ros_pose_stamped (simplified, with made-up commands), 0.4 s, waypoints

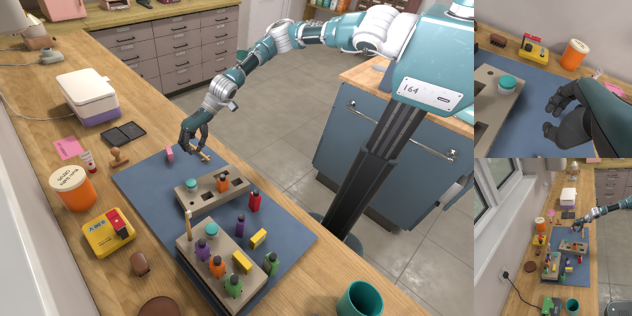R 444 -504 105, 23 15 -96, 90 -40 16, 14, tips 15 34 123, 23 63 124, 6 64 124, -10 41 64, -21 39 58. Camera 880 -26 696, -59 -41 -70, -61 79 6
pose: {position: {x: 0.4442, y: -0.5035, z: 0.1045}, orientation: {x: 0.824, y: 0.549, z: 0.139, w: 0.004}}
gripper: {position: 0.0144}
thumb: {thumb_x: 0.0154, thumb_y: 0.0339, thumb_z: 0.1228}
index: {index_x: 0.0230, index_y: 0.0629, index_z: 0.1243}
middle: {middle_x: 0.0064, middle_y: 0.0636, middle_z: 0.1242}
ring: {ring_x: -0.0097, ring_y: 0.0407, ring_z: 0.0645}
little: {little_x: -0.0211, little_y: 0.0391, little_z: 0.0582}

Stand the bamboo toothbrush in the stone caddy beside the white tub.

pose: {position: {x: 0.3978, y: -0.5450, z: 0.0975}, orientation: {x: 0.786, y: 0.588, z: 0.191, w: 0.009}}
gripper: {position: 0.0159}
thumb: {thumb_x: 0.0153, thumb_y: 0.0316, thumb_z: 0.1242}
index: {index_x: 0.0234, index_y: 0.0641, index_z: 0.1247}
middle: {middle_x: 0.0065, middle_y: 0.0636, middle_z: 0.1240}
ring: {ring_x: -0.0102, ring_y: 0.0404, ring_z: 0.0659}
little: {little_x: -0.0212, little_y: 0.0392, little_z: 0.0591}
